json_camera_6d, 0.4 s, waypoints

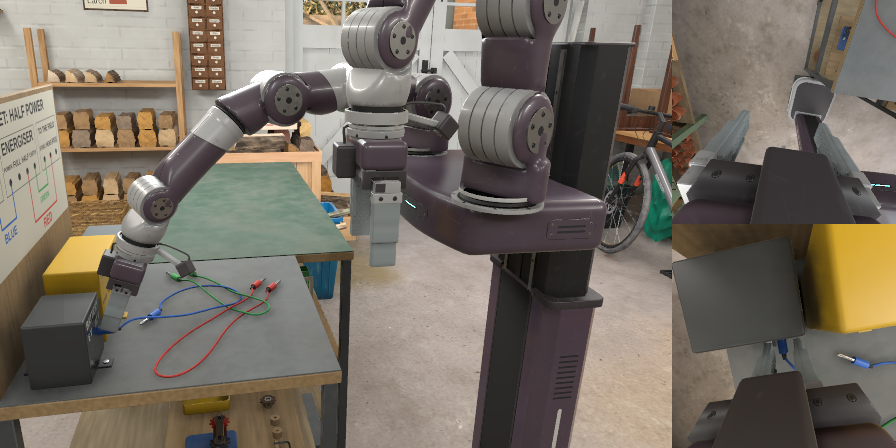R -382 161 927, -38 90 21, -22 -31 93, 28. L 42 18 643, -2 95 31, -17 -31 94, 94. Base. Camera 517, 2 -95 -31
{"right": {"position": [-0.382, 0.161, 0.927], "rotation": [-0.898, -0.306, -0.316, -0.220, -0.310, 0.925], "gripper": 0.028}, "left": {"position": [0.042, 0.018, 0.643], "rotation": [-0.985, 0.036, -0.169, -0.172, -0.309, 0.935], "gripper": 0.094}, "base": [0.000, 0.000, 0.000]}

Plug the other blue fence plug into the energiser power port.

{"right": {"position": [-0.370, 0.127, 0.957], "rotation": [-0.837, -0.251, -0.486, -0.413, -0.293, 0.862], "gripper": 0.028}, "left": {"position": [0.042, 0.018, 0.643], "rotation": [-0.985, 0.035, -0.169, -0.172, -0.310, 0.935], "gripper": 0.094}, "base": [0.000, 0.000, 0.000]}
